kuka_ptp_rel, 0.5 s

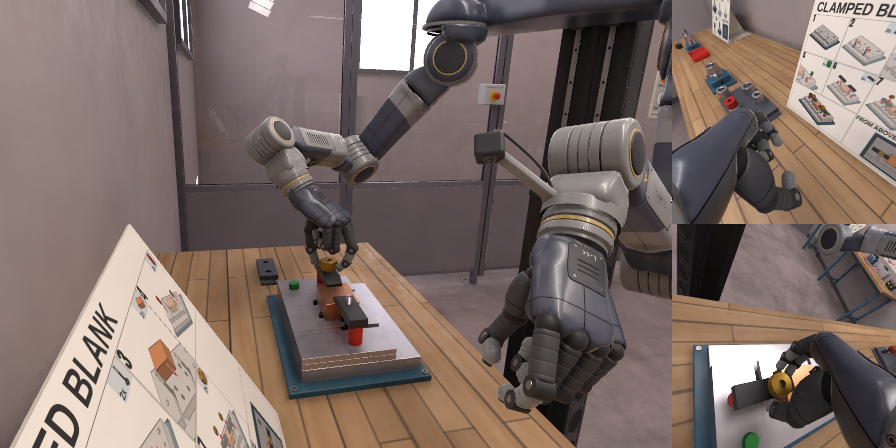R joints 57 44 -71 85 79 -104 -93, 394 -207 933, 0 0 -100, -44 90 0, 39, tips 15 20 125, 24 74 126, 7 73 126, -10 40 66, -21 39 59. L joints 14 18 -16 101 -8 -77 56, 560 223 986, 30 -30 -91, -70 -71 0, 22, tips 17 -21 106, 17 -72 108, 6 -44 74, -10 -41 66, -21 -39 59. Torso joints 679. Base. Camera 871 383 1212, -62 -74 -27, -77 63 3

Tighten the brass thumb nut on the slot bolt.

R: PTP_REL {A1 0.99, A2 1.43, A3 -2.25, A4 0.29, A5 1.84, A6 1.63, A7 0.78}
R: GRIP(26.0)
R: SET_thumb({thumb_x -0.2, thumb_y 5.9, thumb_z 0.0})
R: SET_index({index_x -0.3, index_y -7.2, index_z -0.2})
R: SET_middle({middle_x 0.0, middle_y -7.2, middle_z 0.0})
L: GRIP(22.0)
